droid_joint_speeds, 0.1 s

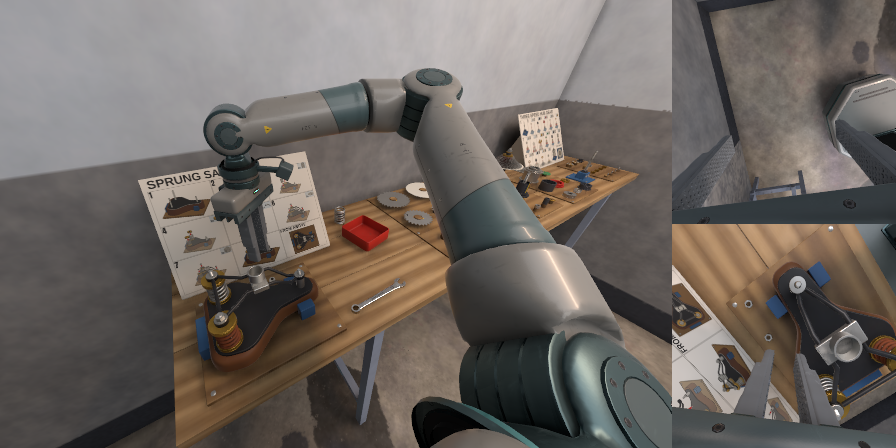R joints 118 37 -106 110 -70 83 31, 551 -171 133, 1 0 -100, -60 80 0, 26. L joints 111 85 -79 121 110 -115 32, 384 489 185, 0 -1 -100, -16 -99 1, 128. Torso joints 574. Base. Head -38 35. Camera 124 -54 488, 65 -51 -57, -62 -79 0

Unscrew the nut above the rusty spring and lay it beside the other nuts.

[0.23, -0.27, 0.05, 0.20, 0.33, -0.14, 1.42, 0.80, 0.00, 0.00, 0.00, 0.00, 0.00, 0.00, 0.00, 0.00, 0.000, 0.000, 0.000, 0.00, 0.00, 0.00]
